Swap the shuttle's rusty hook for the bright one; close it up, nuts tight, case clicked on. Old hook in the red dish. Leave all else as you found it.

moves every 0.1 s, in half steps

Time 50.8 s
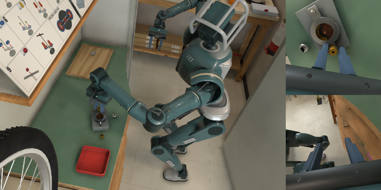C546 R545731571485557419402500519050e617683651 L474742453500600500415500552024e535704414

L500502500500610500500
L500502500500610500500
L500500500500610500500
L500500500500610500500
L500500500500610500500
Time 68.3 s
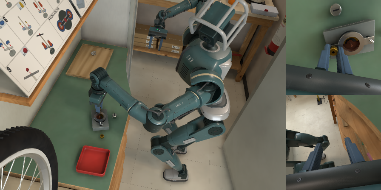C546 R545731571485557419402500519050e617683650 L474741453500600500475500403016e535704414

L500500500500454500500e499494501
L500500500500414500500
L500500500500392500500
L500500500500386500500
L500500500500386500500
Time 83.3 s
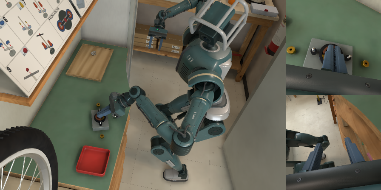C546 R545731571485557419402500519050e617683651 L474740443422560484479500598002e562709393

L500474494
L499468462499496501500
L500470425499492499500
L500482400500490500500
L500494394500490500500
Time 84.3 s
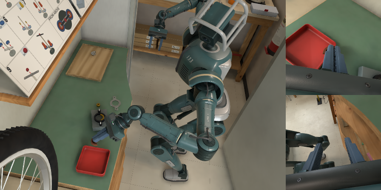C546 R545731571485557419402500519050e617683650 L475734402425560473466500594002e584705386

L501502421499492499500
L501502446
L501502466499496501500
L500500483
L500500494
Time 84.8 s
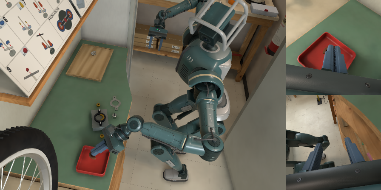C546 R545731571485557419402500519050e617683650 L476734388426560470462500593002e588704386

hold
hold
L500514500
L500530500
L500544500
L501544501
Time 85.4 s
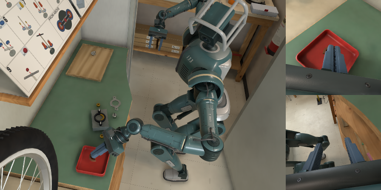C546 R545731571485557419402500519050e617683650 L475738388426560469462501593002e588705386

L501540501501502499500
L500528500
L500522500
L500512500
L500506500
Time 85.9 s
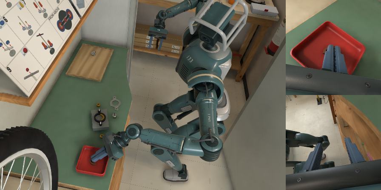C546 R545731571485557419402500519050e617683650 L475746388426560470463500593002e588705386

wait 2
L500504500500500500512
L500502500
hold
L500500500
L500494500
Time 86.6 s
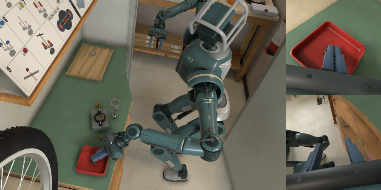C546 R545731571485557419402500519050e617683650 L475746388426560470463500593002e588705386

L500486500
L500476500
L498472507500500500538
L495480544500502500500
L489490586500508500500
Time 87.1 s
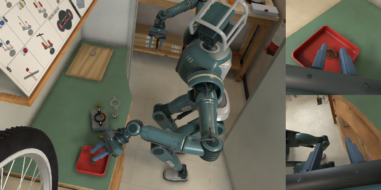C546 R545731571485557419402500519050e617683650 L475741391425560471463500593032e587705386

L488496609500510500500
L487496610500510500500e448506509
L487496610500510500500e442506512
L487496610500510500500e433504517
L488498612500510500500
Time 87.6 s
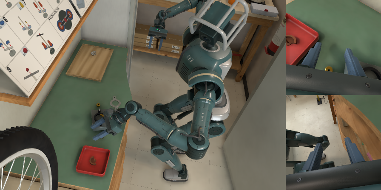C546 R545731571485557419402500519050e617683651 L471740420423560477472500596053e574707388

L487496610500508500500
L487498610500508500500
L488496612500510500500
L490496610501510501500
L488496612503510500500e424508551
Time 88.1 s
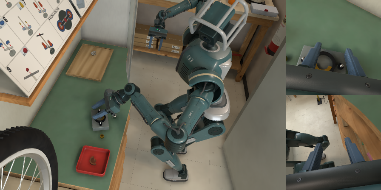C546 R545731571485557419402500519050e617683650 L468739448422560483480500598053e554710397

L487498610501510499500e426504555
L485498609500510500500e428504561
L488500609500510500500e432504565
L488500609500510500500
L490500610500510500500
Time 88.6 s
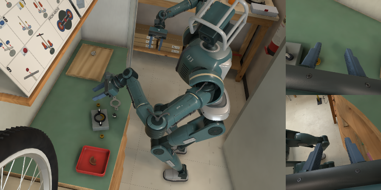C546 R545731571485557419402500519050e617683650 L464739477421560490488500599053e536711413

L488502612500510500500
L488502612500510500500
L487500610501510501500e456496584
L488500612501510501500e462496587
L488500612500510500500
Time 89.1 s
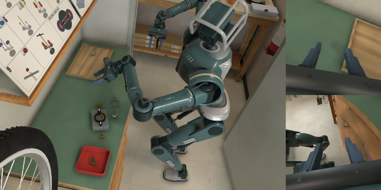C546 R545731571485557419402500519050e617683650 L460739506420560497497500600053e523712435

L488502612500510500500
L490500610500510500500
L490500610500510500500
L490500610500510500500
L488500609501510501500
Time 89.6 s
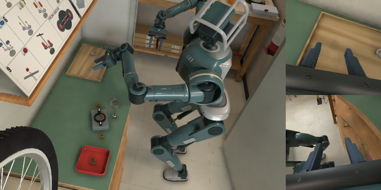C546 R545731571485557419402500519050e617683651 L457739532420560503504501600053e518712460

L490500610501510501500
L488500612500510500500
L490500610500510500500
L491500595500510500500e521486588
L492500575501508501500e520476572
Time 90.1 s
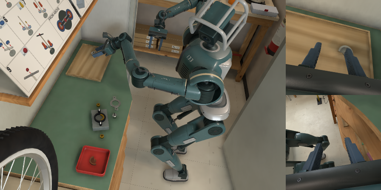C546 R545731571485557419402500519050e617683651 L454740562421561510513501599053e521710486

L492500552501506501500e516478554
L495500535
L497500517
hold
hold
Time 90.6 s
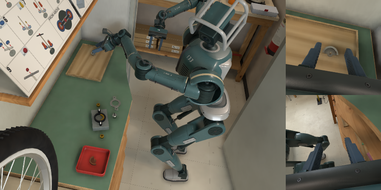C546 R545731571485557419402500519050e617683650 L453739570421560513516500599053e525708494

hold
L492508500500498500463
L483518500500496500500
L486526500
L494526500
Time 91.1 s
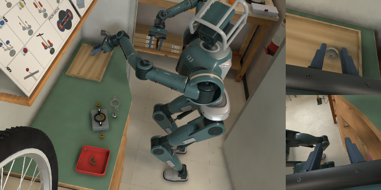C546 R545731571485557419402500519050e617683650 L450743570421560511514500599028e526709496

L500520500
L500512500
hold
L500502500
L500502500500500500485
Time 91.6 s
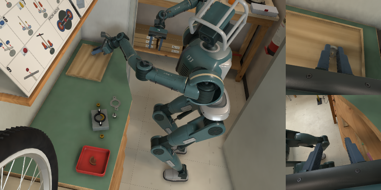C546 R545731571485557419402500519050e617683650 L450745570421560511514500599015e526711497

hold
hold
L500500500
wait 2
L500490500
L502480493
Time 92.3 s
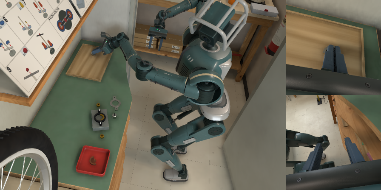C546 R545731571485557419402500519050e617683650 L450745570421560511514500599002e526710497

L506472458500496500500
L511470420500492500500
L514476397501492499500
L517486391501492499500
L519492393500490500500
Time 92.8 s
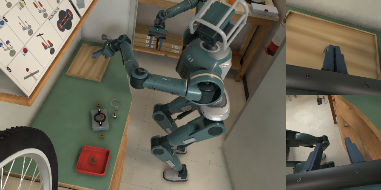C546 R545731571485557419402500519050e617683650 L454739551420560508509499600002e519708476

L519492390499490499500
L517492391499490499500
L517492389500490500500
L519494390500490500500
L519494390500492500500
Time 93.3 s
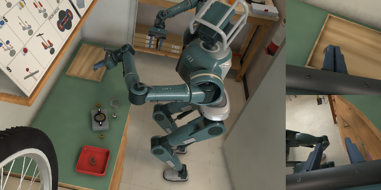C546 R545731571485557419402500519050e617683650 L459737526420560502502500600002e519707450

L517494391500492500500e523494406
L517494391499490499500e528490406
L519492390499490499500e534492411
L519494393500490500500e540496414
L517494391500492500500e548498412
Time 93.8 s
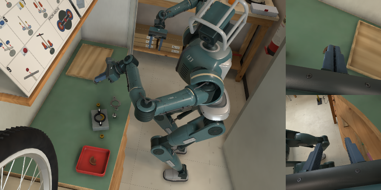C546 R545731571485557419402500519050e617683651 L464736496420560495494500600002e527706426

L517494391500492500500e554494415
L519492393499492499500
L519492393497490500500
L517492394499490501500
L517494391500492500500
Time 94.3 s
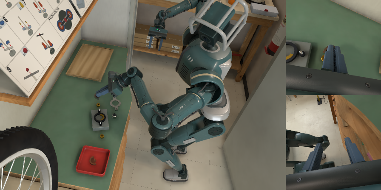C546 R545731571485557419402500519050e617683650 L470734468421560489486500599002e543705406

L519496390500492500500
L519500396500492500500
L516510418499492499500
L509518441499494499500
L505520470500496500500e523496486
